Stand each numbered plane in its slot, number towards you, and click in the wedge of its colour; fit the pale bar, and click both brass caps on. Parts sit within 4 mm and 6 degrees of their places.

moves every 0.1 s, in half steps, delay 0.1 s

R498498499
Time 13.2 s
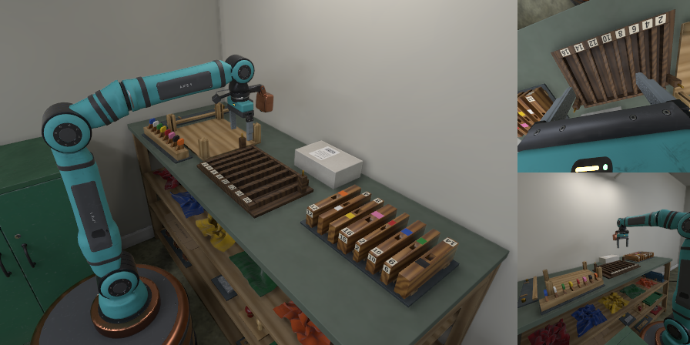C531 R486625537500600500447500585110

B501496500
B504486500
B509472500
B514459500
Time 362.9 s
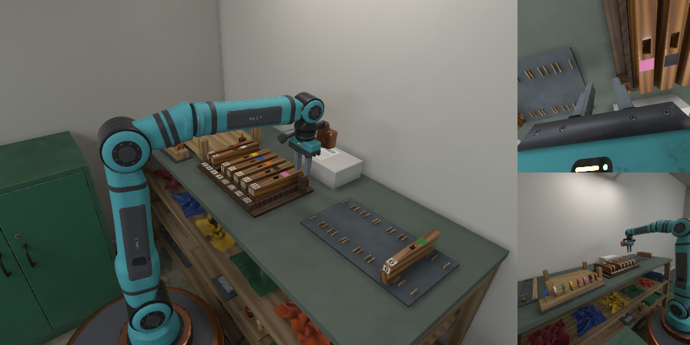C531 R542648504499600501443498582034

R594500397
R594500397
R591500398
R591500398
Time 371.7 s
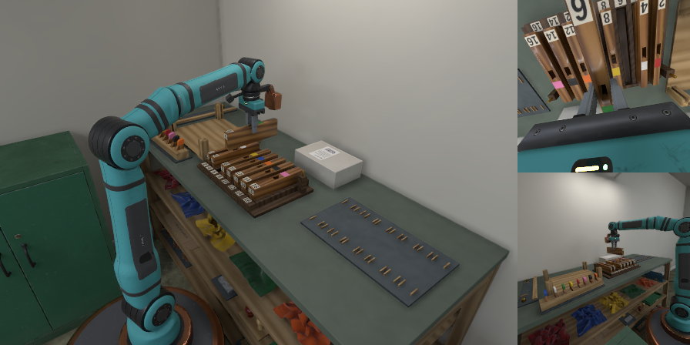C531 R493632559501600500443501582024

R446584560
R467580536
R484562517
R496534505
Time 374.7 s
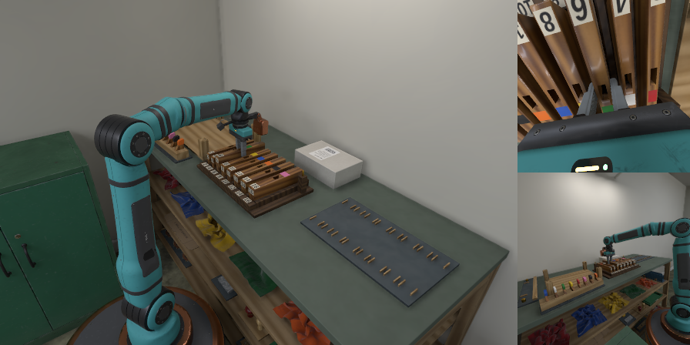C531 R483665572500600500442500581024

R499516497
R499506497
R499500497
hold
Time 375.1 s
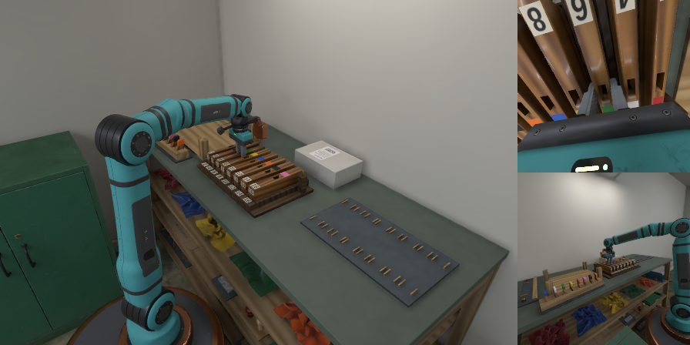C531 R483669572500600500442500581024

hold
R501498498500500500510
R501498498500500500505
hold
hold
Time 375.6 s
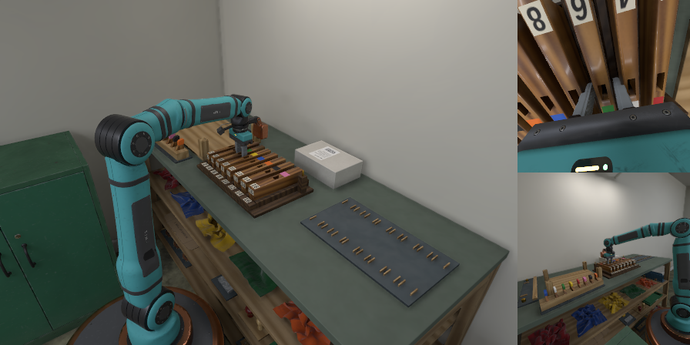C531 R483669572501600500442500581030

R499488497
R499470497
R499450497
R497432497
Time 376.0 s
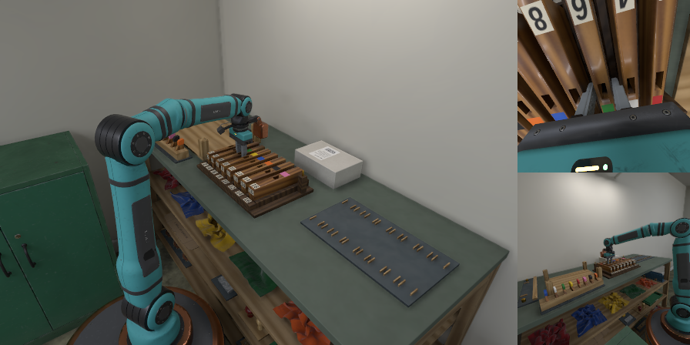C531 R483668572500600500442500581029

R491432501500490500500
R477444508500474500500
R458462517500452500500
R441474527500434500500
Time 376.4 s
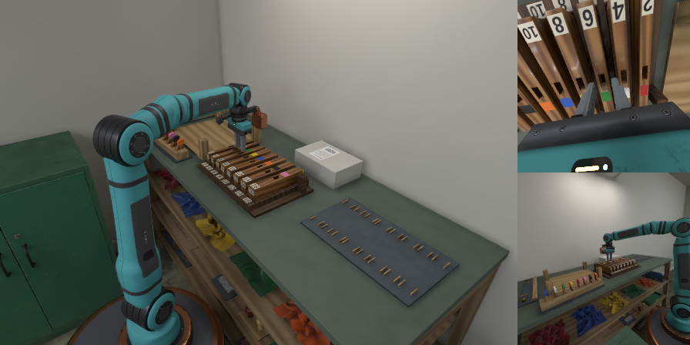C531 R482657573500600500437500578029

R430480531500420500500
R424484535500414500500
R424486535500412500500
R424488535500412500500
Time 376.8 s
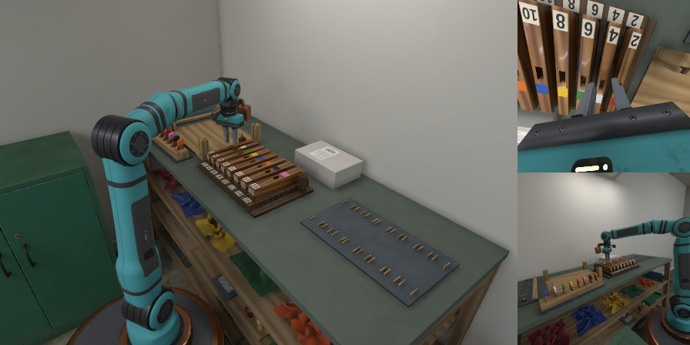C531 R470653578501600500410501543029

R424492535501412503500
R424494535501412503500
R424494535499412502500
R424492535500412500500
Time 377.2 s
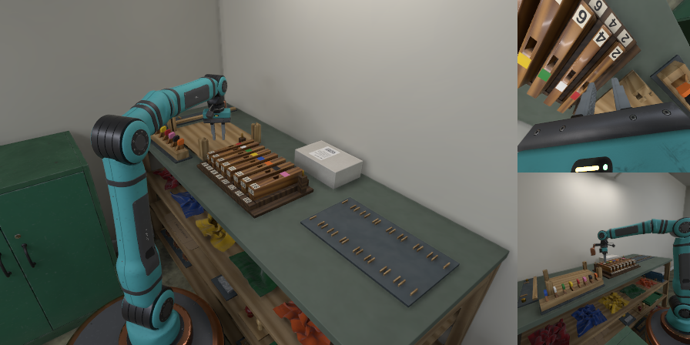C531 R457652585500600500401500490029

R424492535500412500500
R424494535500414500500
R422494534499414502500
R422494534499412502500
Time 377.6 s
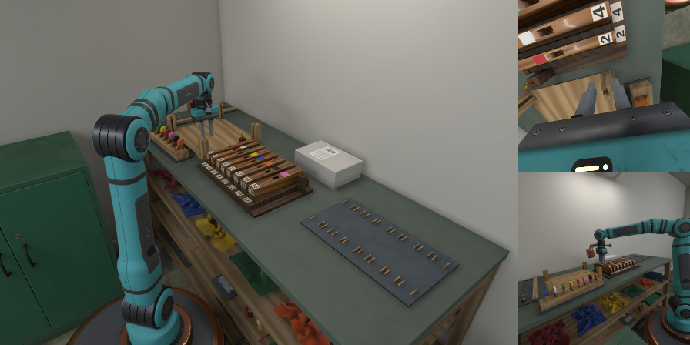C531 R444651591501600500420501440029

R424494535499412502500
R424494535502412501500
R424494535502412501500
R424494535500412500500
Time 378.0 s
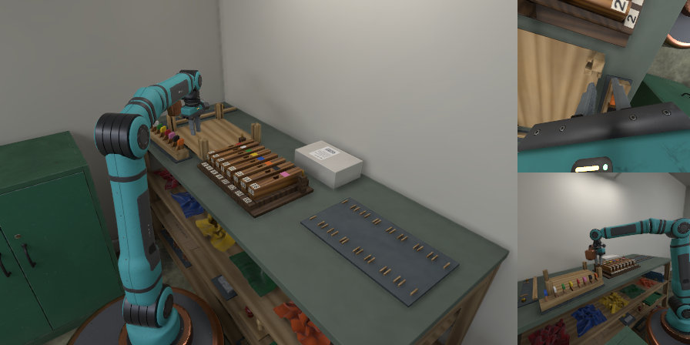C531 R430651598501600500463500407029

R424494535500412500500
R424498535499414502500
R425500533499414502500
R428502532500416500500
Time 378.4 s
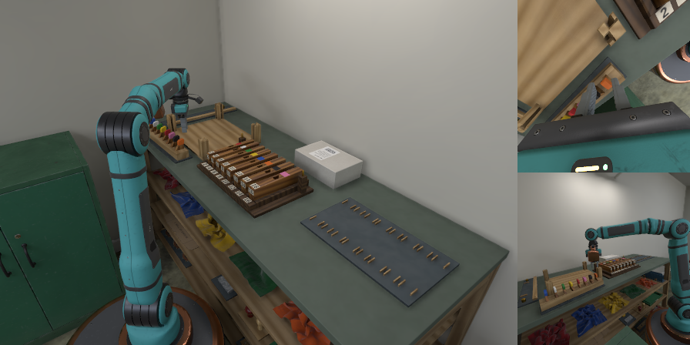C531 R417650605501600500516500401029

R438510528500428500500
R455516520500448500500
R474514511500470500500
hold
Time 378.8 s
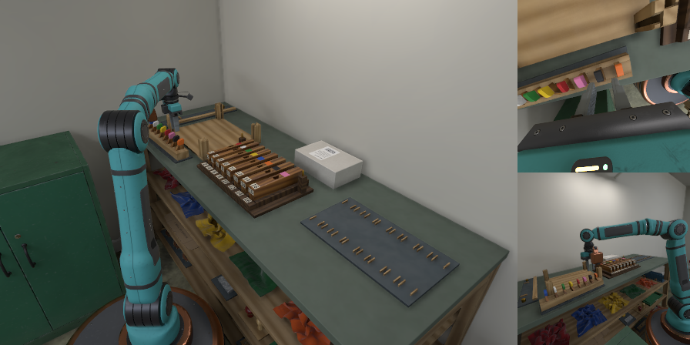C531 R406652610501600500557500418029

hold
hold
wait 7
R500518500502502501500
R499540502501504503500
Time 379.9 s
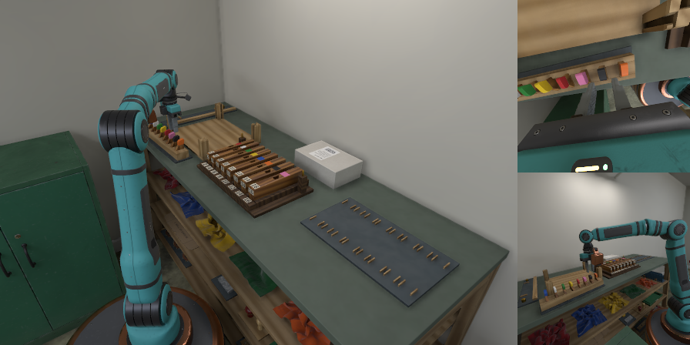C531 R404653611501600500562500422029

R499556502
R498554499
R499546497
R500540496
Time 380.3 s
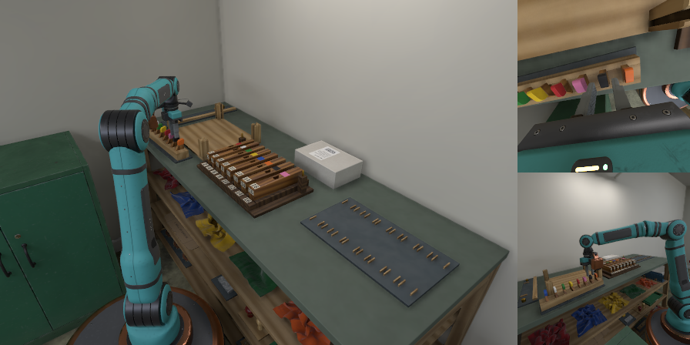C531 R404660612499600500561501420029

R499532497
R499522497
R499510497
hold
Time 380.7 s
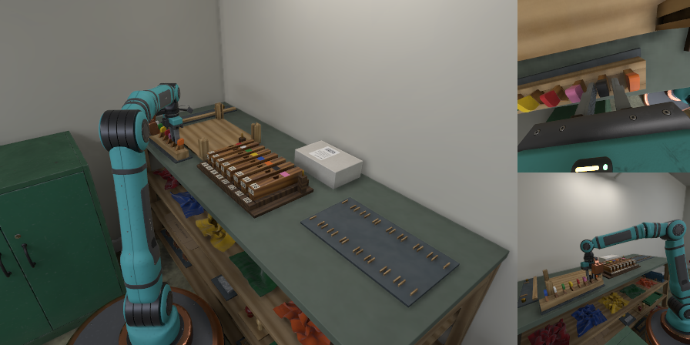C531 R404668611499600500561501420029

hold
R499498497500500500471
hold
hold
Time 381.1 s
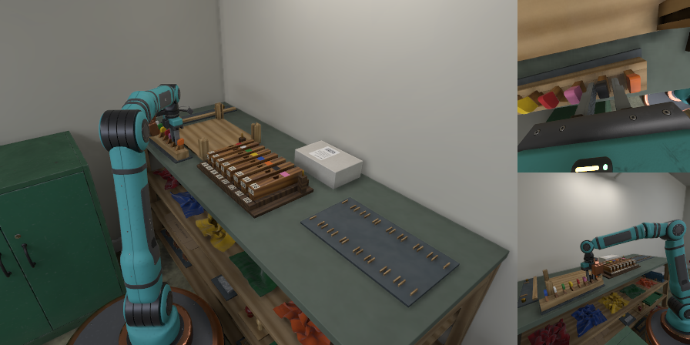C531 R404669611499600500561501420021

hold
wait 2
R501482498
R501462498
R499426497
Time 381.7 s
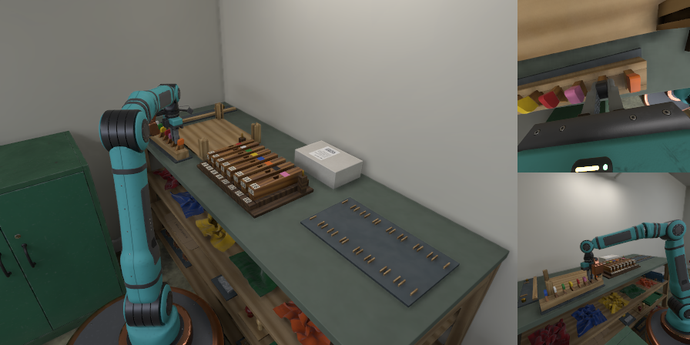C531 R404668612499600500561500420015

R502398494501502498500
R513380486501512498500
R531380472500528500500
R555398454500548500500
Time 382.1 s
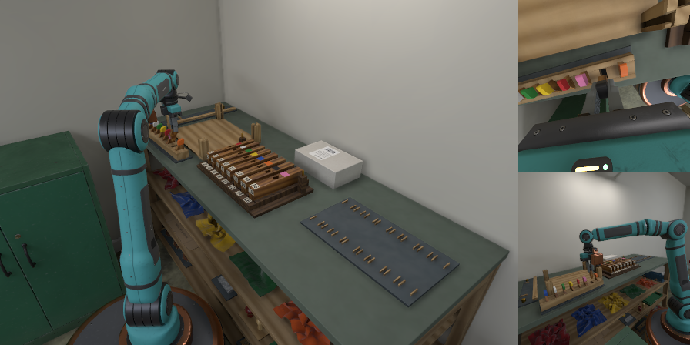C531 R405651611500600500558500418015

R576422439500566500500
R589450429500576500500
R594470427500582500500
R595484425500582500500
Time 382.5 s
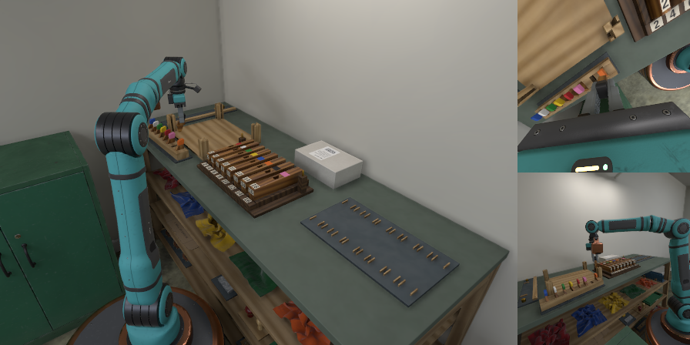C531 R419638600499600501521501402015

R595492425501584498500
R596496423499584497500
R594496423498584499500
R596498423500582500500
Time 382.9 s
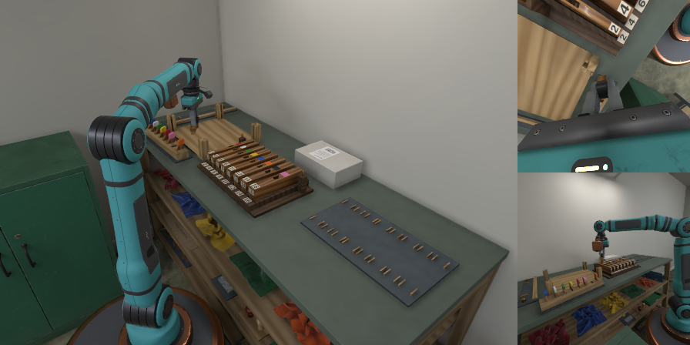C531 R436637588500600500470500405015

R596498423500582500500
R595498425501582498500
R595496425499584497500
R595496425498584499500
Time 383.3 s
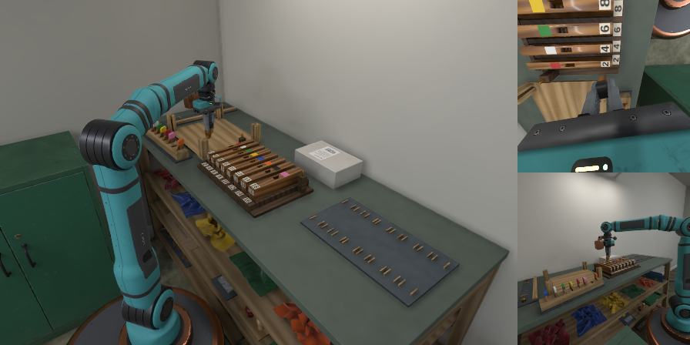C531 R453637575499600501427500431015

R596496423500582500500
R596496423500582500500
R596498423501582498500
R595498425499584497500
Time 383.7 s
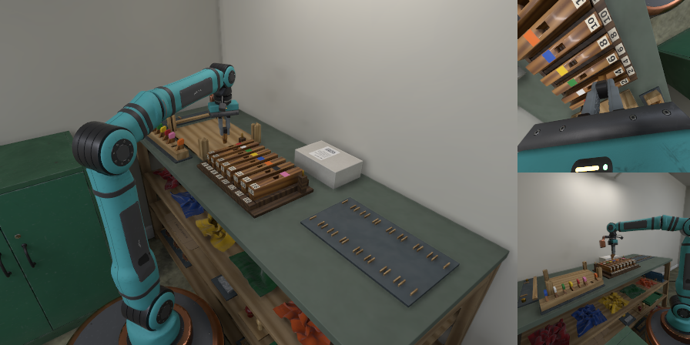C531 R470637562499600501403499476015

R595498425499584497500
R595500425498582499500
R596504423498582499500
R596508423500582500500
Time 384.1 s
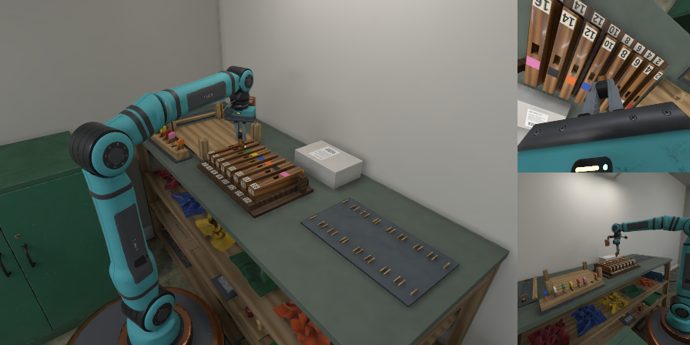C531 R485637550499600501402499521015

R595512425499582497500
R588518431499576497500
R578524440498568499500
R557530457500548500500
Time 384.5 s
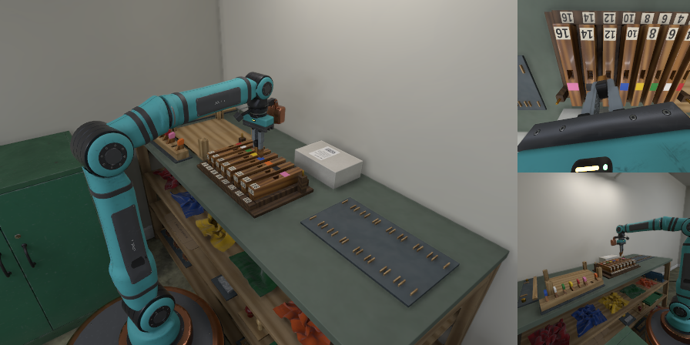C531 R503640536499600501428499570015

R535528474501530498500
R514520488499512497500
hold
hold
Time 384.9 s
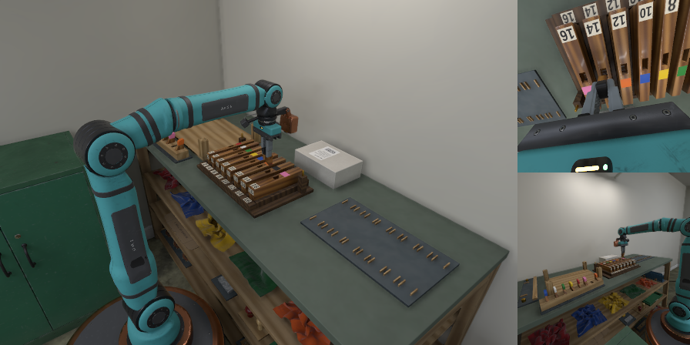C531 R509645532500600500442500582015

R500498500500500500500
hold
hold
hold
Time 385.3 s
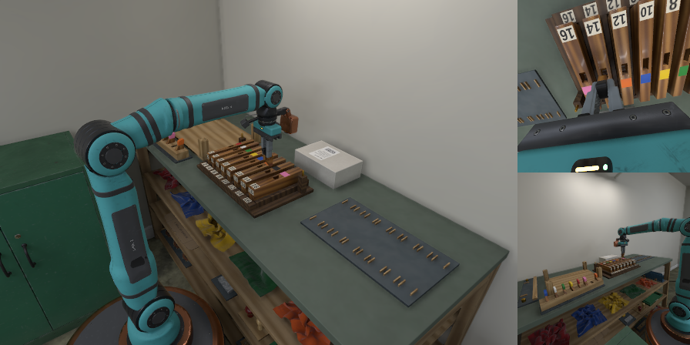C531 R509645532500600500442500582015

hold
hold
hold
R498498499
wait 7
R497516497
R495534496
R495548496500498500500
R497550497
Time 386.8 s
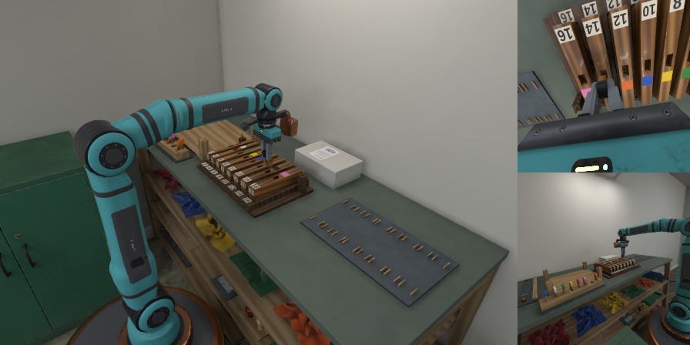C531 R509649532500600500442500582015

R498546499
R498542499
R498530499
R499520497
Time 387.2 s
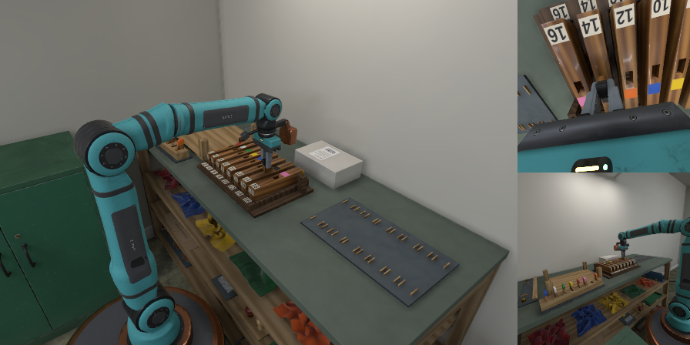C531 R509657532500600500441500581015

hold
R498502499
hold
hold
R498500499500500500510
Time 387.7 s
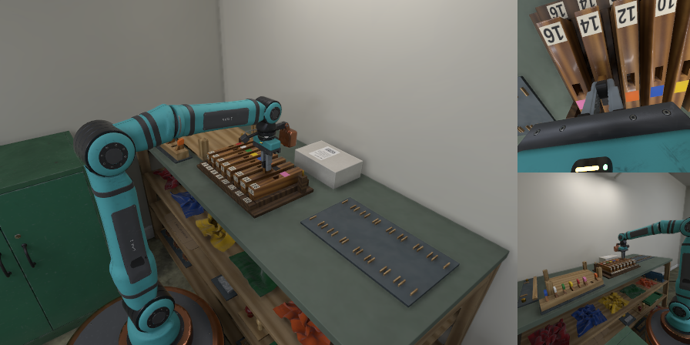C531 R509659532500600500441500581015

R498500499500500500507
hold
hold
R501488498
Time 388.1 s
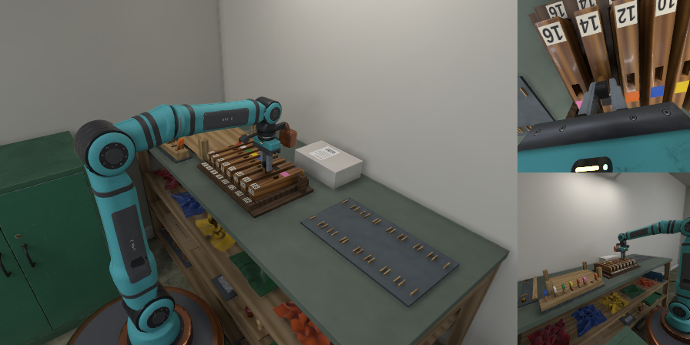C531 R509659532500600500441500581022

R502470501
R507454503
R511444509
R511454509
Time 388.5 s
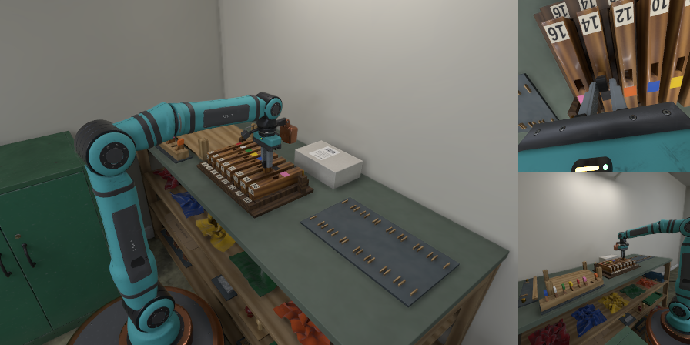C531 R510654532500600500441500581022

R508472506
hold
hold
R498498499500500500479
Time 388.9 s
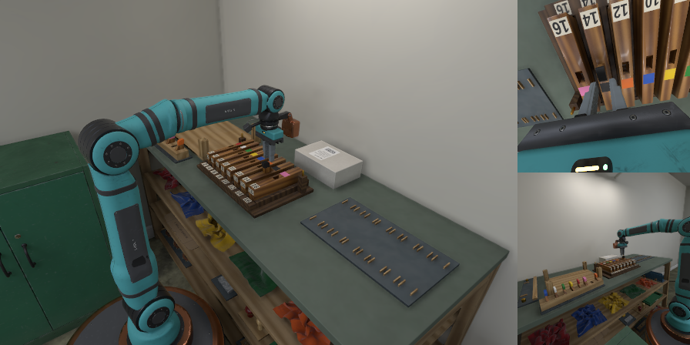C531 R511650533500600500441500581022

hold
hold
hold
R499504497
R499512497
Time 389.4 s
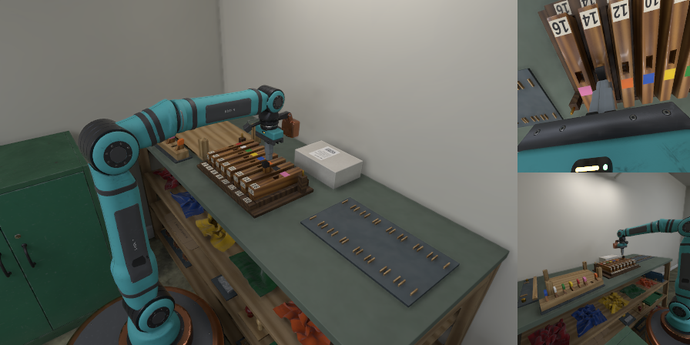C531 R511650533500600500441500581000

R499520497
R498524499
R498526499
R498530499
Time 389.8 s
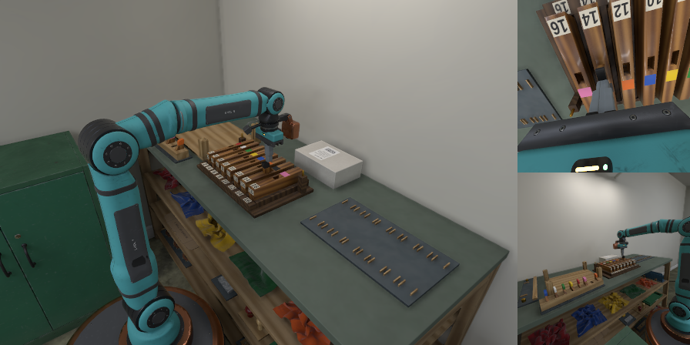C531 R511651533500600500441500581000

R498532499
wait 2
R498516499
R498496499
R498470499
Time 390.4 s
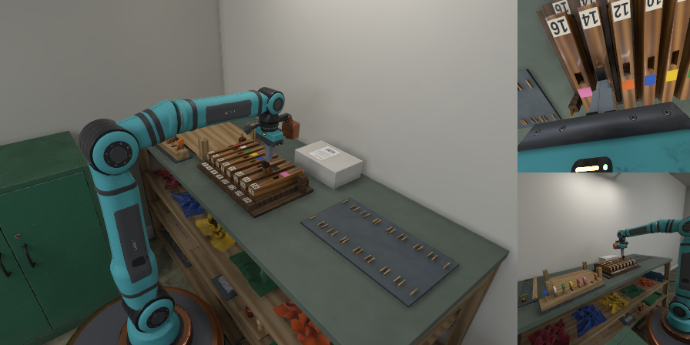C531 R511651533500600500441500581000

R495446502501500498523
R475440513
R451454533
R424474557
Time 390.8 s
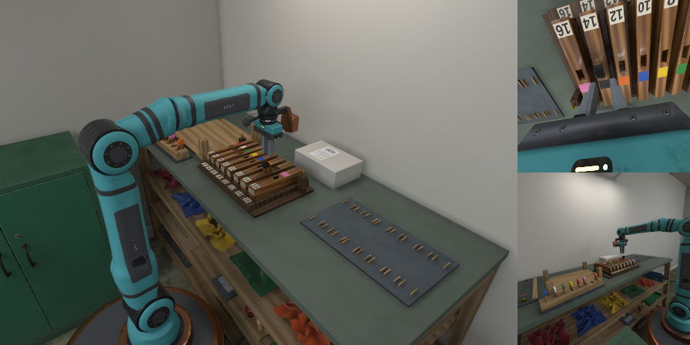C531 R509644535500600500441500581023

R406484573
R396492582
R392496585502498501500
R390500584
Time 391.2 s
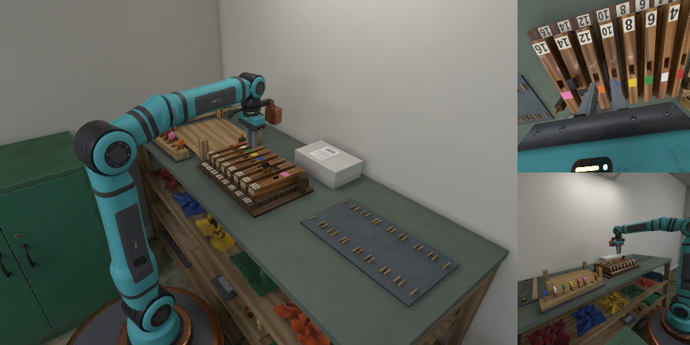C531 R493641548501600500441501581023

R390500584
R390502584
R392502585
R392504585
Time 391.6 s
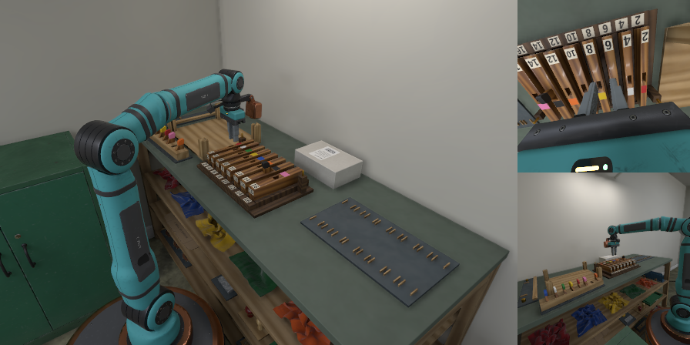C531 R474642563501600500441500581023

R390504584501498503500
R390506584
R390504584
R392506585
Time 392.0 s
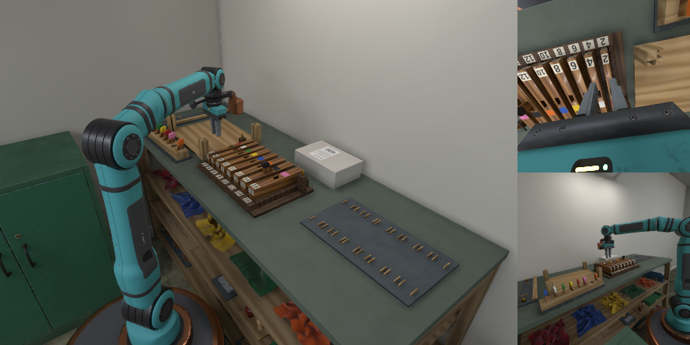C531 R455643578500600500440500580023

R390504584
R390506584
R390504584502498501500
R392506585
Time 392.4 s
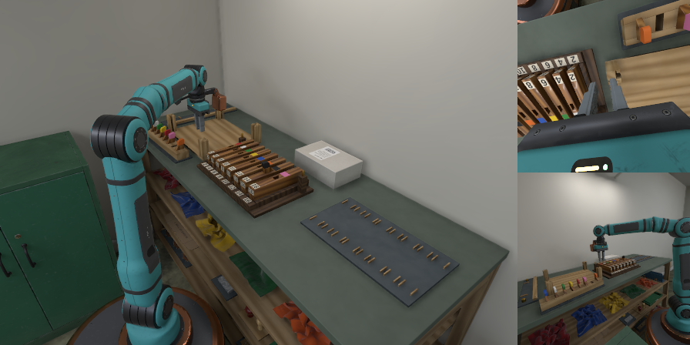C531 R436644593500600500440500580023

R392506585
R392508585
R391510582
R391512582499498502500
